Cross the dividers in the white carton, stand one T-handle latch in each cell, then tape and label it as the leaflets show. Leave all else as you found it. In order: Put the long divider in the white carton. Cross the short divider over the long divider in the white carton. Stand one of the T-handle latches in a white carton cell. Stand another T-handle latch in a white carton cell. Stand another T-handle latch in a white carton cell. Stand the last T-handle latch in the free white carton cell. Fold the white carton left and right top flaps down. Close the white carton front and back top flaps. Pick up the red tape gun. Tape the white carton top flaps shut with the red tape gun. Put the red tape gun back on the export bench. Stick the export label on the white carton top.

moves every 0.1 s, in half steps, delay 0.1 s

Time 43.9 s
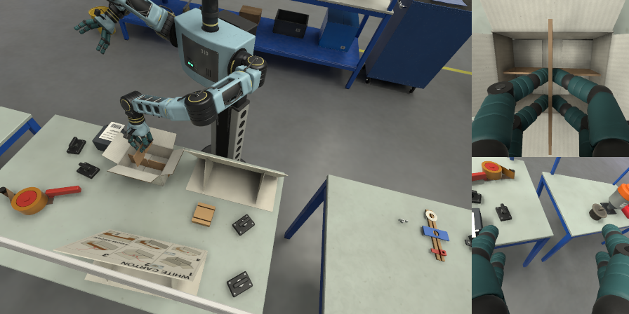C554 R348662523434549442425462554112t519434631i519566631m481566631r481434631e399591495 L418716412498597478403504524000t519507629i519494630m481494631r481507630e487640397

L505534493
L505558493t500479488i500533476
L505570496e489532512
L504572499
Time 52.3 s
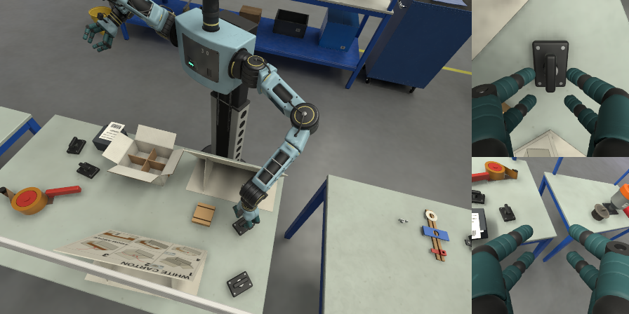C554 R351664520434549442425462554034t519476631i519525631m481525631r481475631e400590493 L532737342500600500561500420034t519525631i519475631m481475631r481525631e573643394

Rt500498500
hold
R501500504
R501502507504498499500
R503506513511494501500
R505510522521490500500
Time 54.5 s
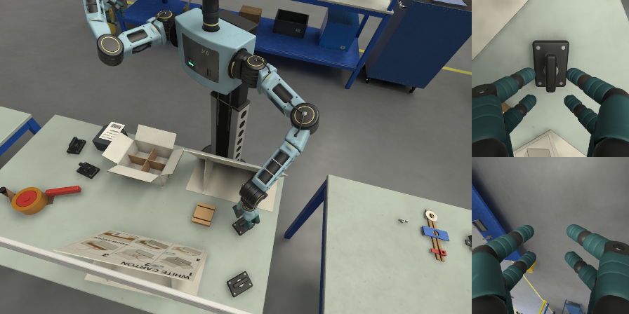C554 R371644556511581558463558427035t519474631i519526631m481526631r481474631e394651472 L532737342500600500561500420034t519525631i519475631m481475631r481525631e574643394

R449392439583396360500e530636532
R439410418580406347500e535628541
R434426393582420337500e540622548
R432446369588436327500e545618556
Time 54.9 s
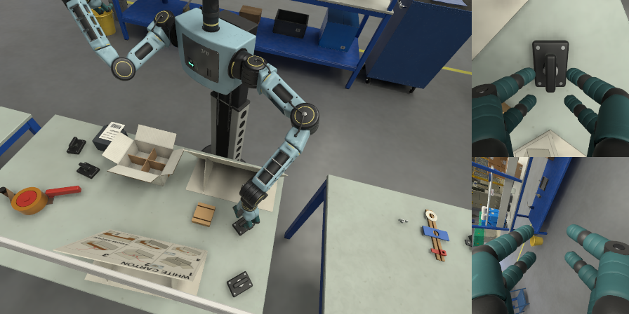C554 R364626547511534593552578465036t519474631i519526631m481526631r481474631e399671477 L532737342500600500561500420034t519525631i519475631m481475631r481525631e574643394

R435470348594454322500e551614564
R443498326602478320500e556610573
R479530304618518333500e563608591
R538548306623558392500e558594600
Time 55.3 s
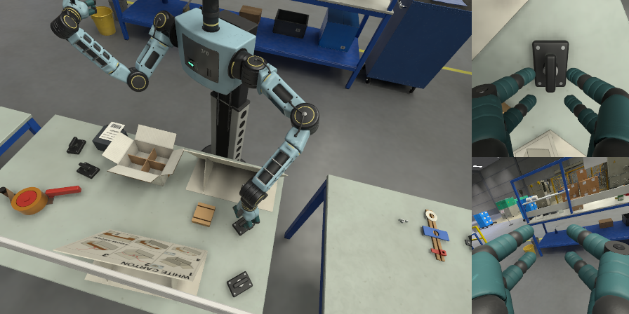C554 R354620523493481598600504508036t519474631i519526631m481526631r481474631e407689488 L532737342500600500561500420034t519525631i519475631m481475631r481525631e574643394

R597556323622576474500e544574599
R632560340618568544500e526552590
R644568351625546583500e512538592
R639578357637530592500e506532607
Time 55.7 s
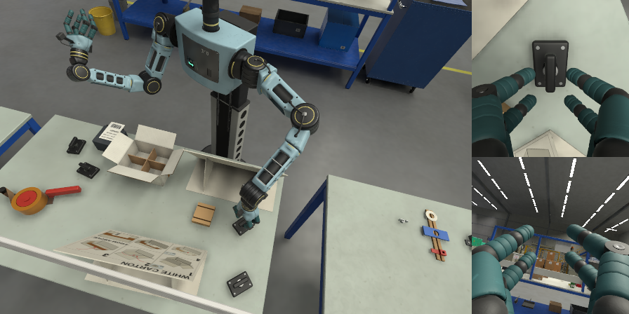C554 R368626494516426566594491468035t519474631i519526631m481526631r481474631e414699502 L532737342500600500561500420034t519525631i519475631m481475631r481525631e574643394

R628586364652526584500e504526632
R616598374660532572500e503518656
R601620384657540566500e504504669
R585644400649546563500e504486669
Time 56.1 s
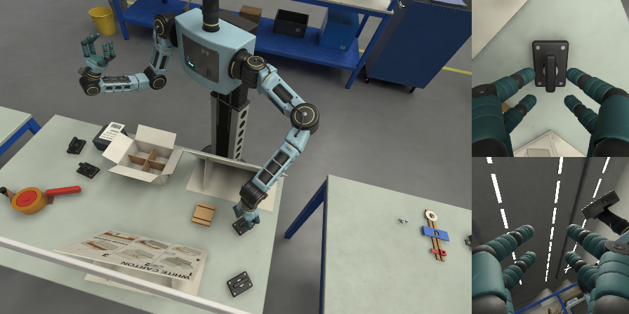C554 R389639470556417494580555475035t519474631i519526631m481526631r481474631e416703524 L532737342500600500561500420034t519525631i519475631m481475631r481525631e574643394

R568664419636548563500e503472659
R549674443622546565500e503460646
R536672468606542565500
R522662489592536563500
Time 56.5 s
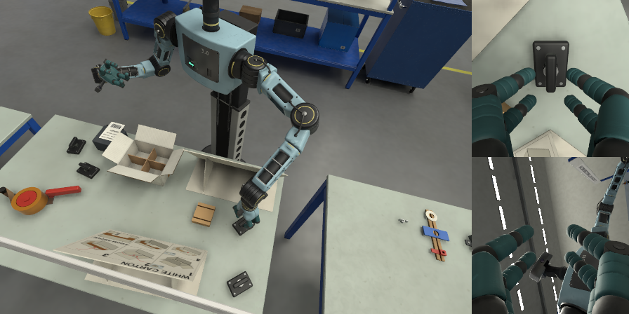C554 R400665456566465433555583511035t519474631i519526631m481526631r481474631e417699547 L532737342500600500561500420034t519525631i519475631m481475631r481525631e573643394

R512644505577530561500
R506624516564524558500
R502602522552520553500
R501580523541514546500e491452557
